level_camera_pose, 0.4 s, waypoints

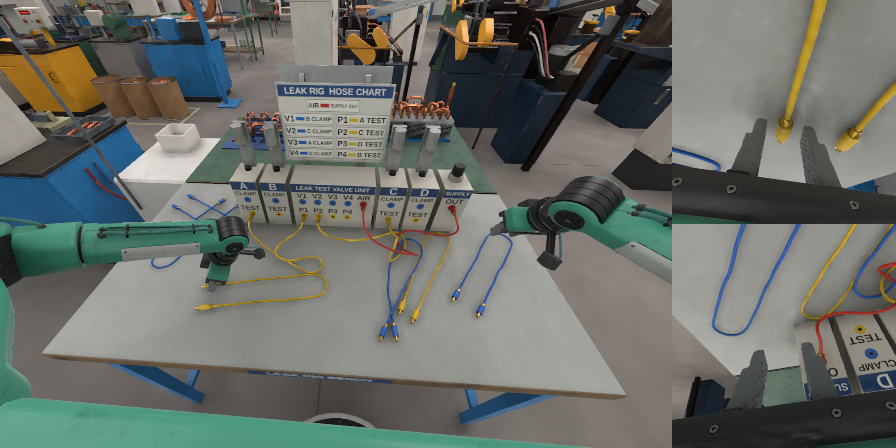R 416 446 416, 3 86 51, -100 0 7, 35. L -353 618 380, -49 87 -9, 15 -1 -99, 34. Base. Camera 1461, 0 71 70, 100 0 0
R604612354503586551400500507035 L412655345451587491515499401034 B500500500

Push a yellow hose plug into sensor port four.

L411657345451587492515499401034
